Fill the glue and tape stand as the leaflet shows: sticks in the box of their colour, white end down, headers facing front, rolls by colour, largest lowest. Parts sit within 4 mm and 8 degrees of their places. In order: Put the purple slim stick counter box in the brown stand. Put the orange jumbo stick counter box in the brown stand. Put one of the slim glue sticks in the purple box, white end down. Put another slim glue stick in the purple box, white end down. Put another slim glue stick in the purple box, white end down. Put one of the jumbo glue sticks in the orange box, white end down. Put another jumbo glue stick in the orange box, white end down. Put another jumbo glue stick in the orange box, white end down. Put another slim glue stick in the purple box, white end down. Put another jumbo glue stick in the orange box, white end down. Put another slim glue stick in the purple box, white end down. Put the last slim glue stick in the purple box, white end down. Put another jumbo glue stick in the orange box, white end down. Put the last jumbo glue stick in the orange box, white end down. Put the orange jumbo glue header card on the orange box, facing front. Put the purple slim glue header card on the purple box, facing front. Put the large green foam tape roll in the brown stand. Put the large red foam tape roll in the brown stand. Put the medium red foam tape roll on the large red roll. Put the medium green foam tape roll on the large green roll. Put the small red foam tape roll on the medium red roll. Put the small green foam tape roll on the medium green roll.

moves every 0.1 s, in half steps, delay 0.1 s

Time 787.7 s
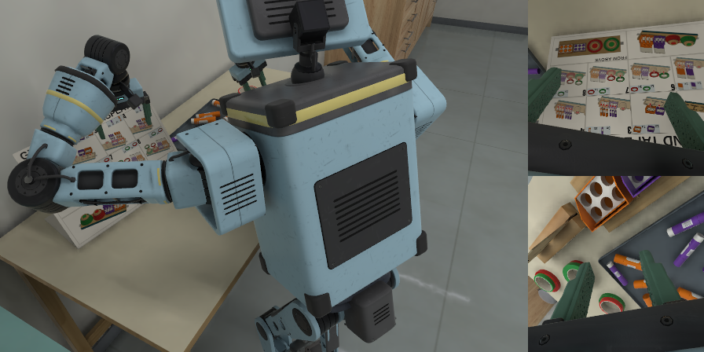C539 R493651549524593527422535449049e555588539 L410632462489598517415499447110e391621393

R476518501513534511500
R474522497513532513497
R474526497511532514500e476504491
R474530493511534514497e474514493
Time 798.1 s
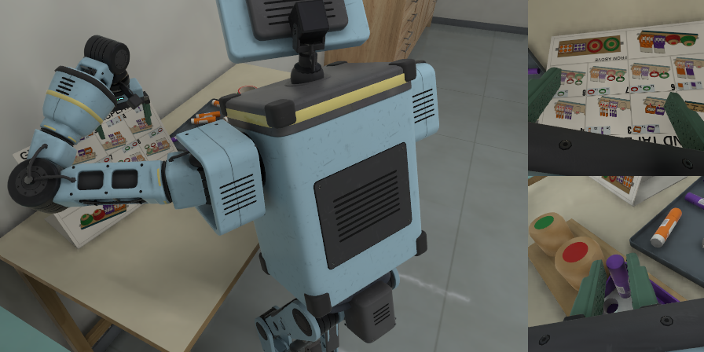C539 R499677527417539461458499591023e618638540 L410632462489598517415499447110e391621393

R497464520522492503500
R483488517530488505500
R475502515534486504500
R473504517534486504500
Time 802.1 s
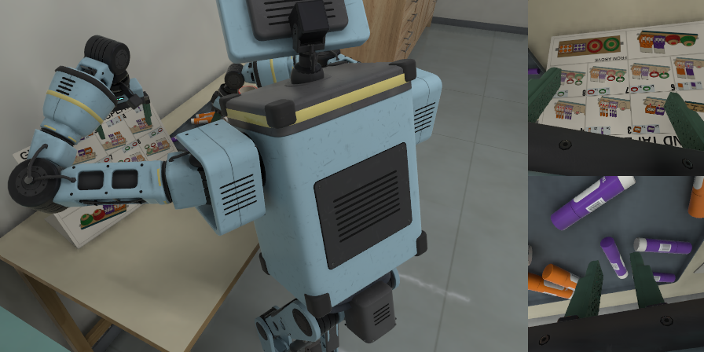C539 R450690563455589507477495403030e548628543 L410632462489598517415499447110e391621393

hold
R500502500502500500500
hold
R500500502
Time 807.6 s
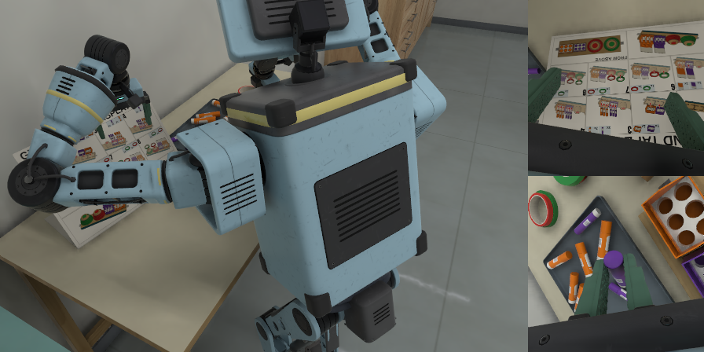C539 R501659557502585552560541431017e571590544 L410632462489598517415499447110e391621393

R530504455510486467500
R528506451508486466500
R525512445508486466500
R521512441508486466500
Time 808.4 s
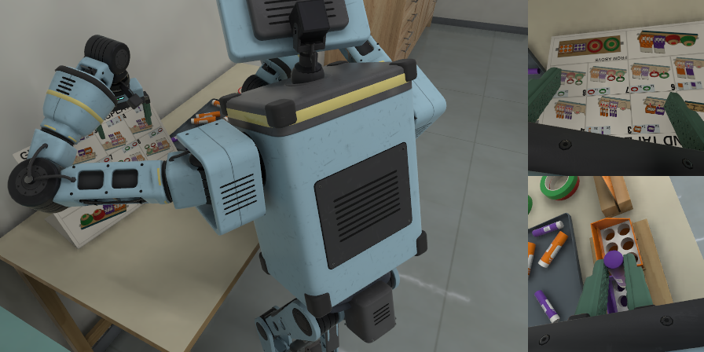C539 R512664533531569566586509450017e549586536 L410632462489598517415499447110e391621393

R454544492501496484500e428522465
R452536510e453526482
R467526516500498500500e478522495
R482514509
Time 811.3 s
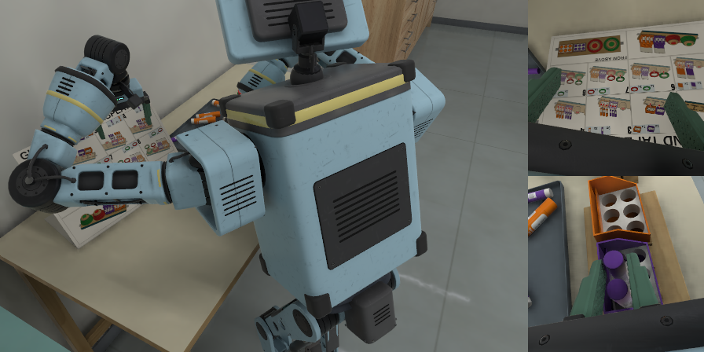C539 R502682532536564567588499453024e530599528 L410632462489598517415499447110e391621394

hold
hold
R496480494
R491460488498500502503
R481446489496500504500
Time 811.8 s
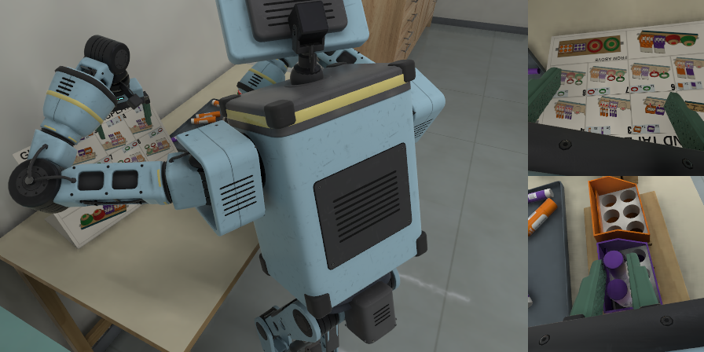C539 R501680532536564567588500453024e530598528 L410632462489598517415499447110e391621394

R472446493492500508500
R454468506485500519500e522478507
R443496521477500525500e527494517
R439506527475500527500e529508525
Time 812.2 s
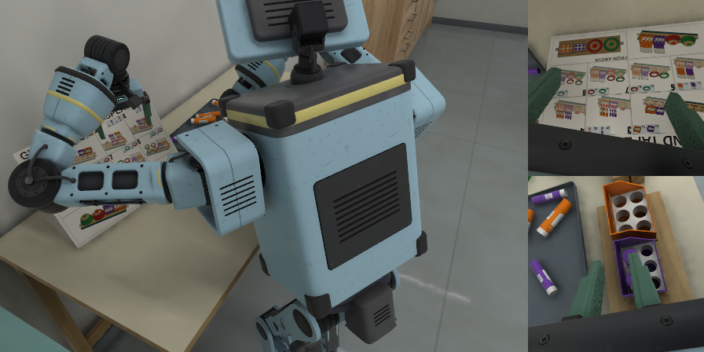C539 R495670530530572563588504453027e533591528 L410632462489598517415499447110e391621394

R439508527475500527500
R437508527475500529500
R437504527475500529500
R437504525473500527500
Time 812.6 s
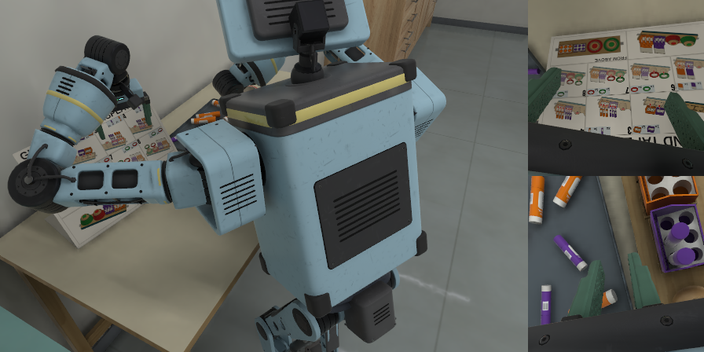C539 R481672536514587548586513451027e539595534 L410632462489598517415499447110e391621393

R437506525473500527500
R437510525475500529500
R437514525473500529500
R437522525473502527500e505546512
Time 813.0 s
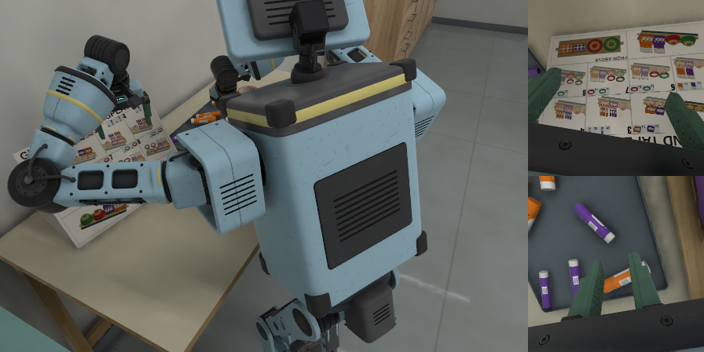C539 R467673542494595530582521448027e543602538 L410632462489598517415499447110e391621393

R437530523473502527500e496548506
R435540521473500527500
R435546521473500527500
R441554519473500525500
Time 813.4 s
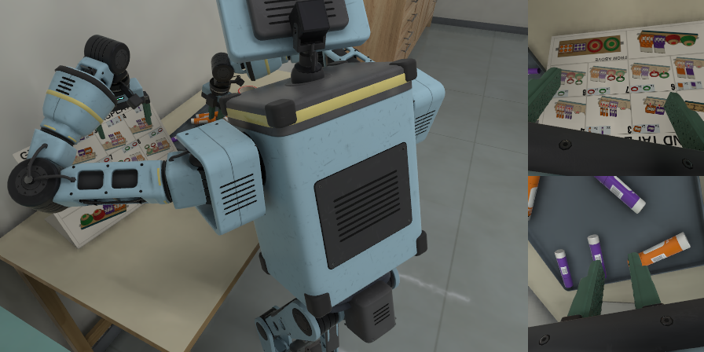C539 R453678548475596511577527442027e542613540 L410632462489598517415499447110e391621393

R449550516477500523500
R461544512483500517500
R472532507489500513500
R486518503
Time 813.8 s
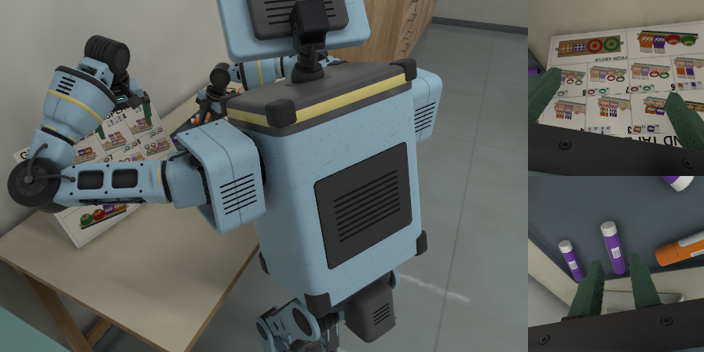C539 R442688552459591495572529437027e538628537 L410632462489598517415499447110e391621393

hold
hold
hold
R494512496
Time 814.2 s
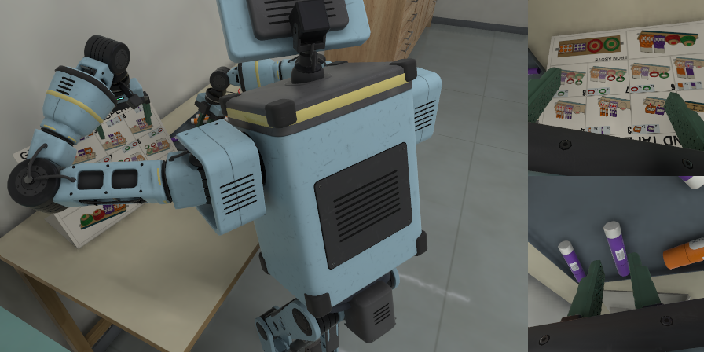C539 R440691552457590493572529437027e537630536 L410632462489598517415499447110e391621393

R488526495500502500500
R486536497
R488538501
R490534504
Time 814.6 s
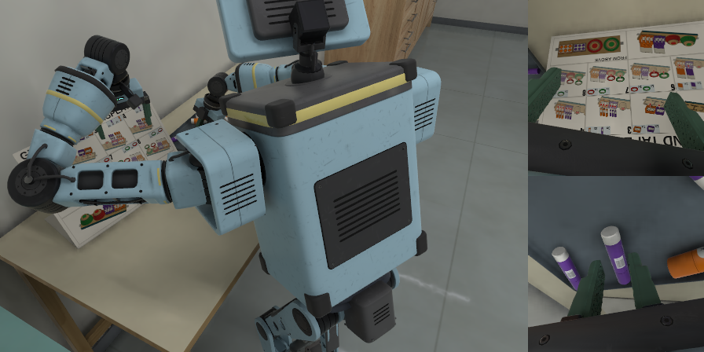C539 R438696552457590493571529436027e534633534 L410632462489598517415499447110e391621393

R494526504
R498514502
hold
hold
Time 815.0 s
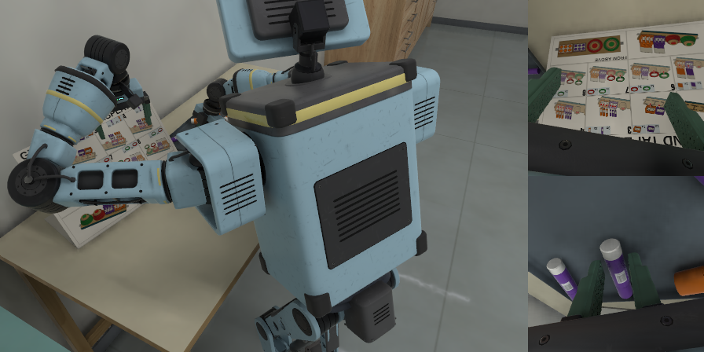C539 R436701553456590493571530436027e531637531 L410632462489598517415499447110e391621393

R500500500500500500496
hold
R500500500500500500496
hold
R500500500500500500496
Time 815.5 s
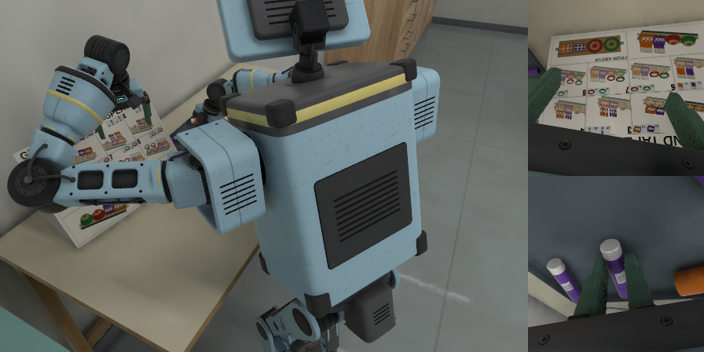C539 R436701553456590493571530436019e531637531 L410632462489598517415499447110e391621393

hold
R500500500500500500496
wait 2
R504482498
R508464498e517472521
R515462513e517472519
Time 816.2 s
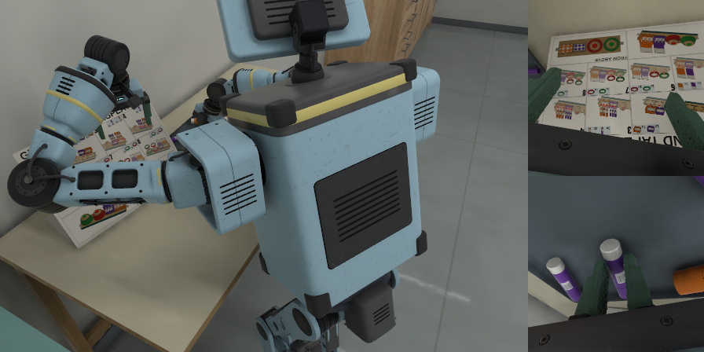C539 R437700552456590493571530436018e532636532 L409632462489598517415499447110e391621393

R519478529e513488511
R511502527498498500500e504504502
R505526516e496516494
R500522504
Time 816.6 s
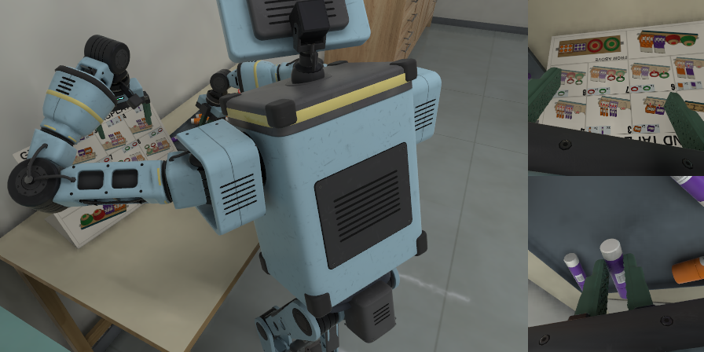C539 R440695557456590493571529436018e534633534 L410632462489598517415499447110e391621393

hold
hold
hold
R500506502
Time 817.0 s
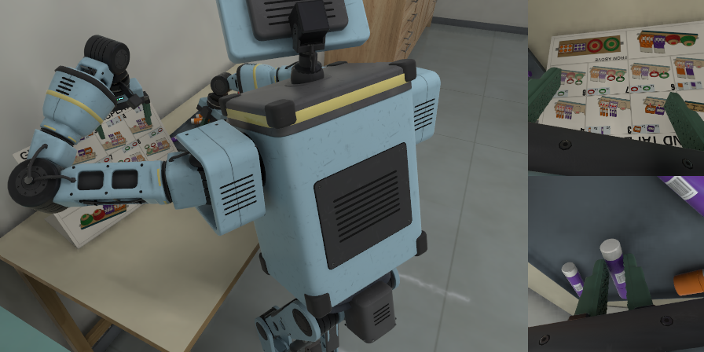C539 R440698557457590492571529436018e534635534 L410632462489598517415499447110e391621393

R500514502
R500518500
R500514498500500500510
R500508500
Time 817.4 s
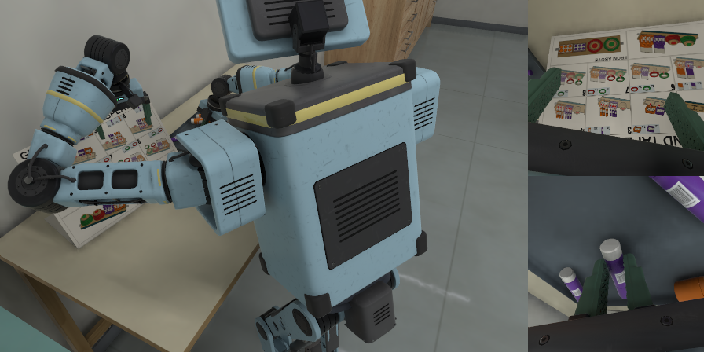C539 R440700558457590492572529436018e533636533 L410632462489598517415499447110e391621393

hold
hold
hold
hold
R504482502
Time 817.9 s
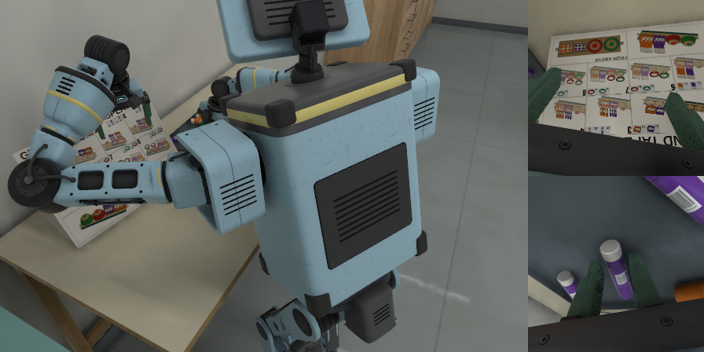C539 R440701558457590492572529436028e533637533 L410632462489598517415499447110e391621393

R508462502
R516444501
R528436497500500498500
R550436492502500496500e562448539
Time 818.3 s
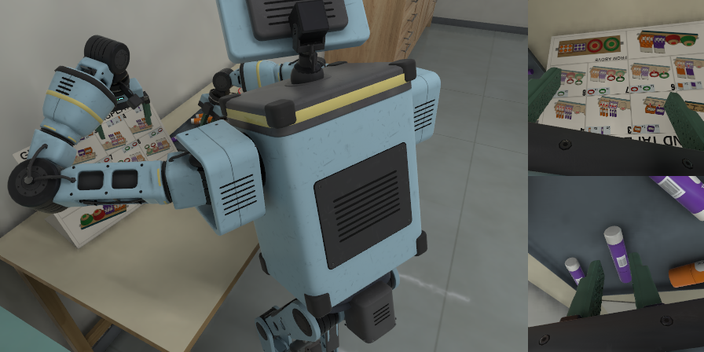C539 R443692558457590492571529436028e537633536 L410632462489598517415500447110e391621393

R571442483502500496500e578446544
R581448478500500494500e584452538
R583450478500500492500e579456528
R583448478500500492500e577458522
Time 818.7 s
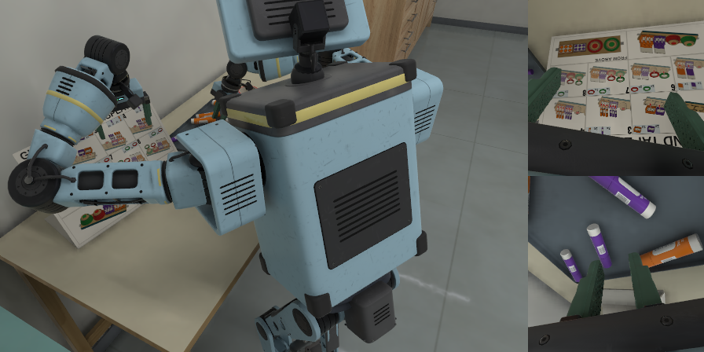C539 R458680553460591494572527436028e553622545 L410632462489598517415500447110e391621393

R581450478500500494500e575460516
R575458478500500494500
R565460483500498494500
R549470486500498494500
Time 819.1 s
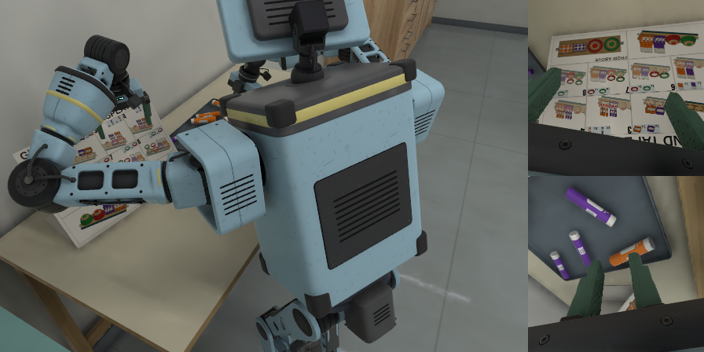C539 R475669548464593494573525436028e569613549 L410632462489598517415500447110e391621393

R532480490500500496500
R516492495
hold
R500500500
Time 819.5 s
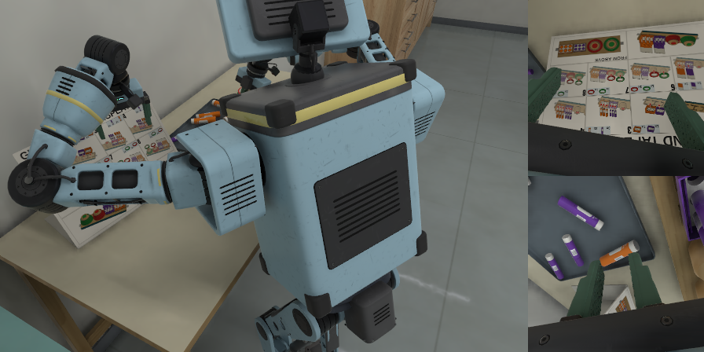C539 R481666546466594494574523437028e576610549 L410632462489598517415499447110e391621393

hold
hold
B500499501
B499497503
B499495505
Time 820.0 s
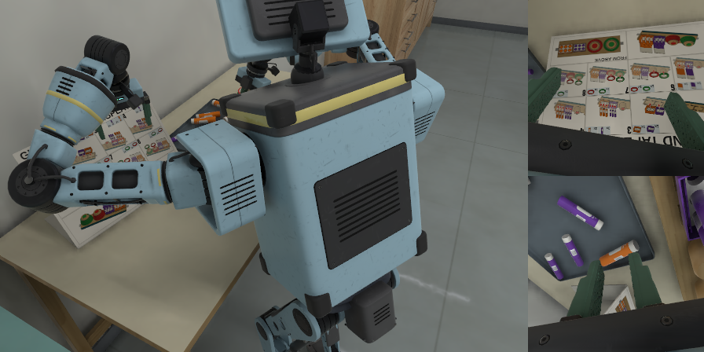C539 R481666546466594494574523437028e576610549 L410632462489598517415500447110e391621393

B499493507
B498491509
B497490511
B497488513
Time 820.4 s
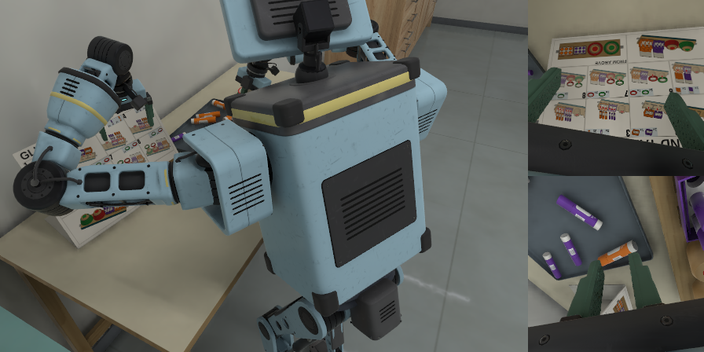C539 R482666546466594493576523439028e576610551 L412632460488598517416500445110e395621391

B497486515
B496484517
B496482518
B496480520
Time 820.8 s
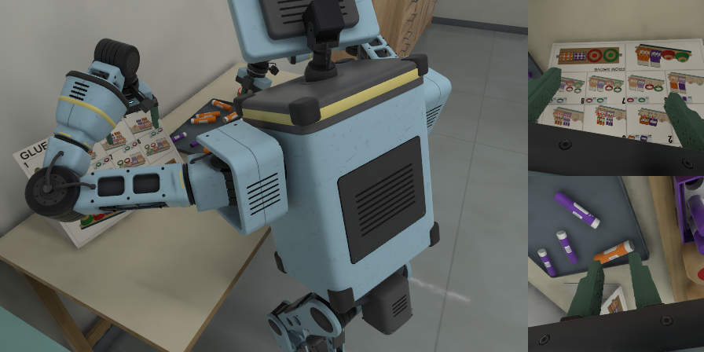C539 R482666546467594492578523442028e576610555 L417632457487598516419500441110e402621387

B495479522
B495477524
B495475525
B494474527
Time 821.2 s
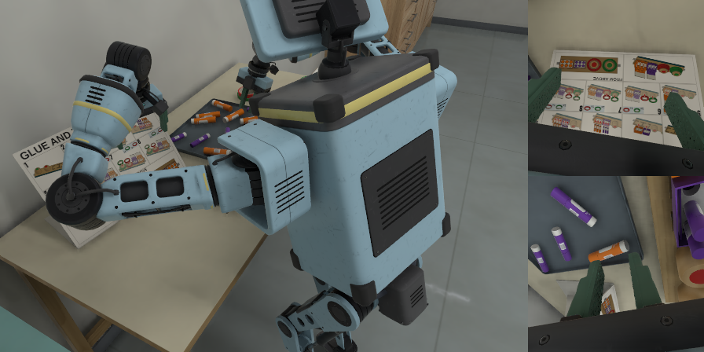C539 R483666545467594489582523448028e576610561 L424632452486598516423500436110e414621382

B494473529
B494471530
B493470531
B493469533
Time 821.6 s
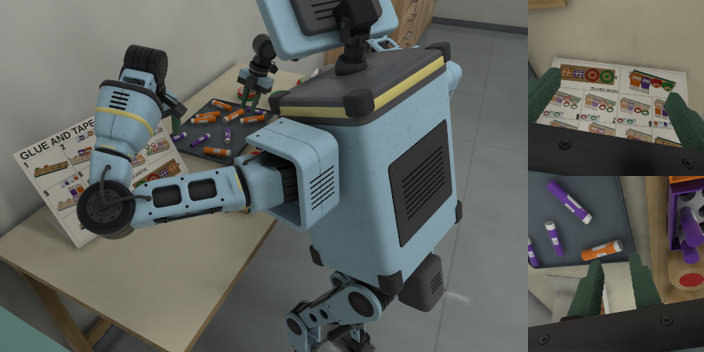C539 R484666545468594486587523455028e576610568 L434632446485598514430500429110e430621376

B493467534
B493466535
B493465536
B492464537
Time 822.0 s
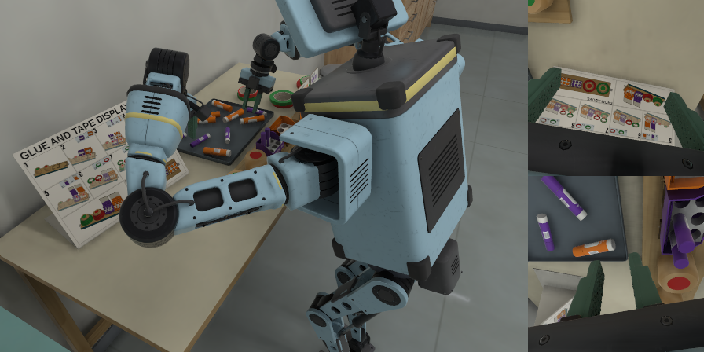C539 R486666544470594483591523465028e574610577 L446632441483598513437500422110e449621370

B492463538
B492462539
B492462540
B492461540
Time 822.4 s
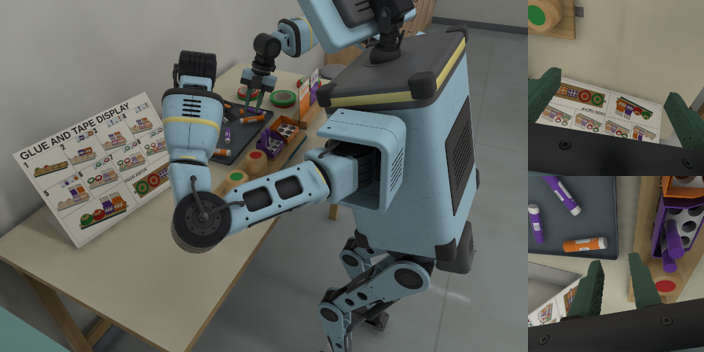C539 R487666544472594480594523476028e571610587 L460632436482598511447500415110e471621367

B492461541
B492460541
B492460541
B492460542
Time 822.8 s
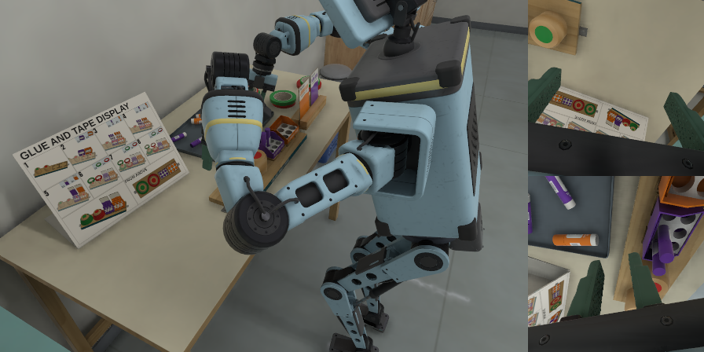C539 R489666544475594476597523488028e567610597 L476632434481598508458500409110e495621366

B492460542
B492459542
B491459542
B491460542
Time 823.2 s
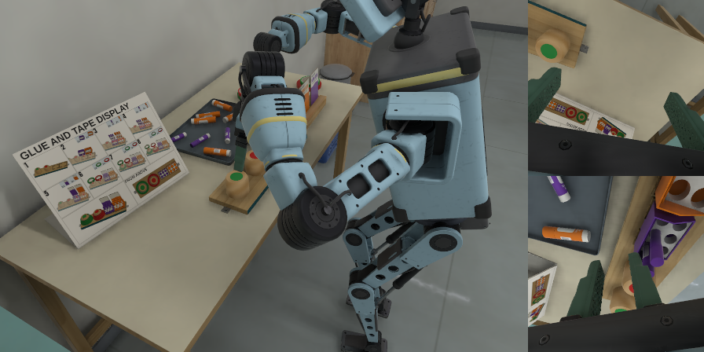C539 R491666543478594473597523501028e561610607 L492632433480598506470500404110e520621368

B492460541
B492460541
B492461541
B492462540
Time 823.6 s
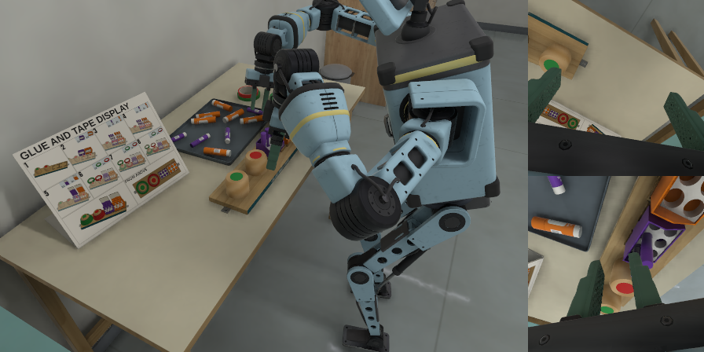C539 R493666544482594471597523513028e554610615 L508632434479598503483500401110e544621374

B492462539
B492462539
B493463538
B493464537
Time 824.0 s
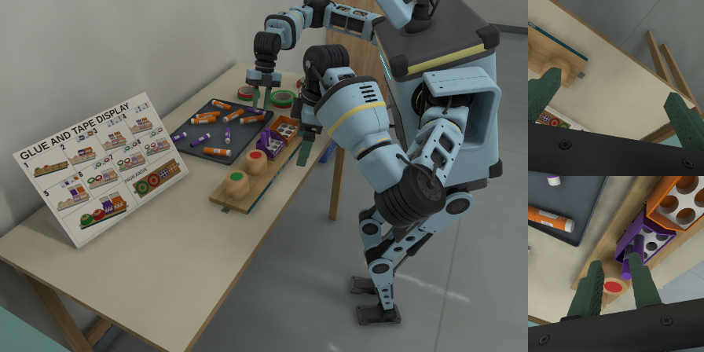C539 R494666544486594469594523525028e547610623 L523632437479598501495500400110e566621382

B493465536
B493467535
B493468534
B493469532
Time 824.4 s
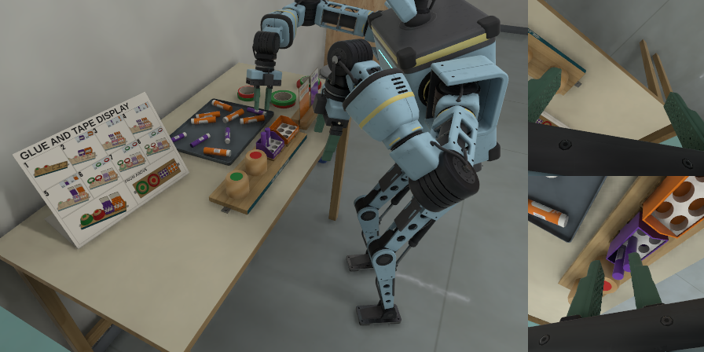C539 R496666545489594467591523535028e539610629 L536632442479598498506499400110e585621391

B493470531
B493471530
B494473529
B495474527
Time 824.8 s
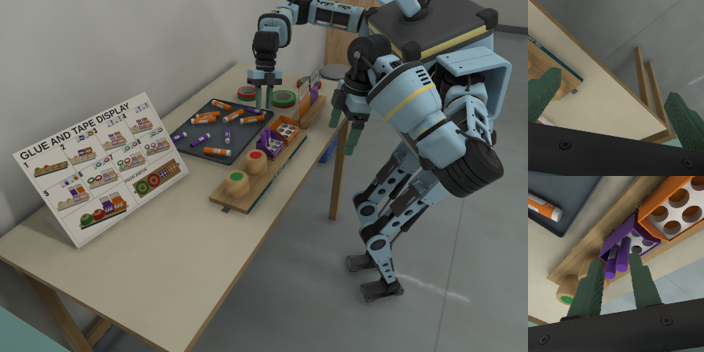C539 R497666545492594466587523543028e532610633 L547632447480598496515499401110e601621401

B495476525
B495477523
B495479522
B495481520
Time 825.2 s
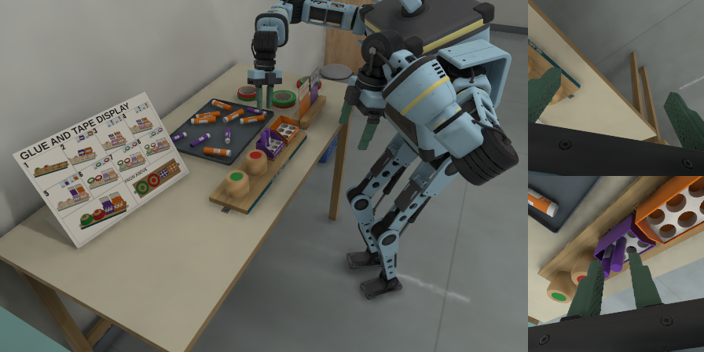C539 R498666546495594466584523550028e526610636 L555632451480598495523499403110e613621411

B496482518
B497484517
B497486515
B497488512
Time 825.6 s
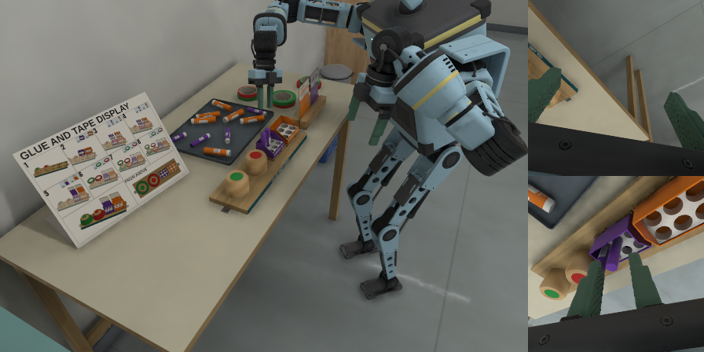C539 R498666546497594466581523554028e521610638 L560632455480598494528499404110e621621418

B497490510
B498492509
B499494507
B499495505
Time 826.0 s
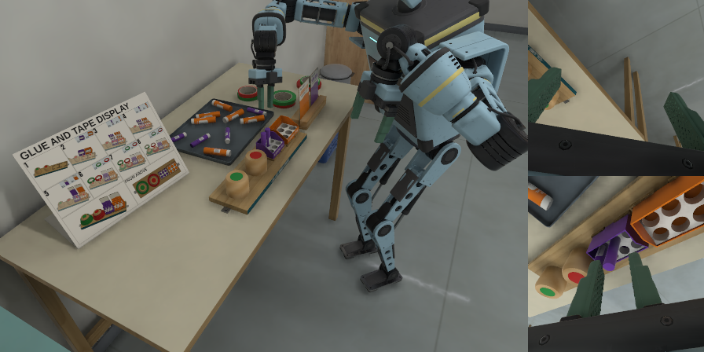C539 R499666547498594465579523557028e519610639 L564632457480598493531499405110e626621422

hold
hold
hold
hold
